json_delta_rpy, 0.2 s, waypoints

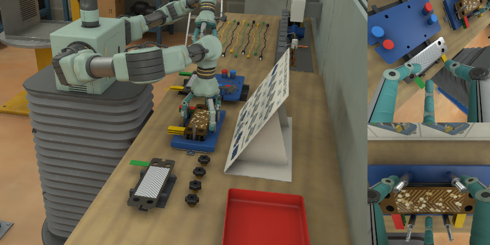R 473 -134 55, 0 0 -100, -50 -87 0, 122, tips 0 -69 146, 60 35 147, -59 34 147. L 386 284 168, 0 -53 -85, 0 -85 53, 45, tips 0 43 146, 22 -12 147, -21 -10 146. Base. Camera 684 -1395 692, -19 87 -46, 97 22 1

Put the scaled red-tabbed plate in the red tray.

{"right": {"position": {"x": -5.2, "y": 0.0, "z": -1.1}, "thumb": {"thumb_x": 0.0, "thumb_y": 0.1, "thumb_z": 0.0}, "index": {"index_x": -0.4, "index_y": -0.1, "index_z": 0.1}, "middle": {"middle_x": -0.4, "middle_y": 0.1, "middle_z": -0.1}}, "left": {"grip": 0.31, "thumb": {"thumb_x": 0.0, "thumb_y": -0.2, "thumb_z": -0.1}, "index": {"index_x": -1.0, "index_y": 0.6, "index_z": -0.3}, "middle": {"middle_x": 0.2, "middle_y": 0.2, "middle_z": -0.1}}, "base": {"forward": 0.2, "left": -0.1, "turn_left": 0.0}}
